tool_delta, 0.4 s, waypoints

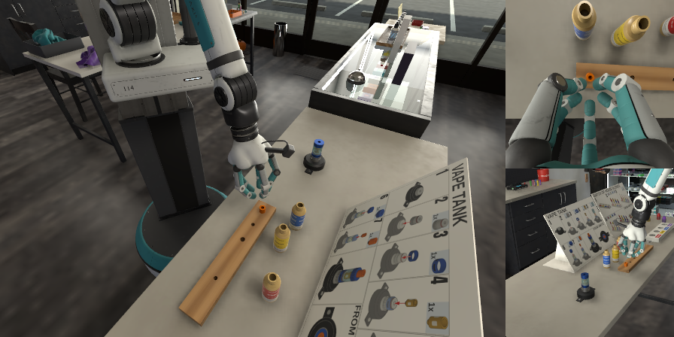R 21 462 412, 21 96 -21, -97 18 -18, 25, tips 0 -21 147, 20 -6 146, 12 17 147, -12 17 146, -20 -6 146. Camera 1434, 1 69 73, 100 -1 0

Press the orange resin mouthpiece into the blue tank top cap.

R502498507498497500501t500500500i500500500m500500500r500500500l500500500
